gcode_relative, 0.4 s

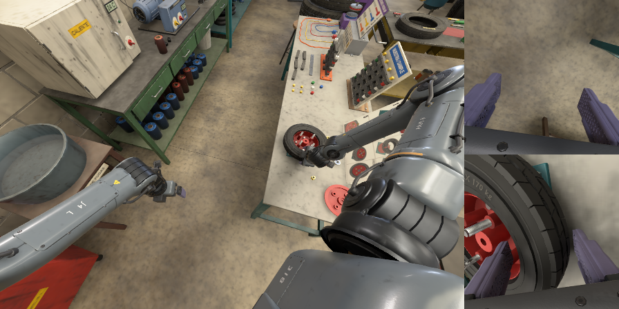R 194 -613 56, 23 -46 -86, -39 76 -51, 74. L 501 16 160, 0 -4 -100, -71 -71 3, 94. Base. Camera 205 -47 818, 33 -34 -88, -72 -69 0

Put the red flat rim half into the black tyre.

T1 G91 G1 X-15.8 Y14.3 Z25.0 A-1.2 B0.6 C0.0 S73.7
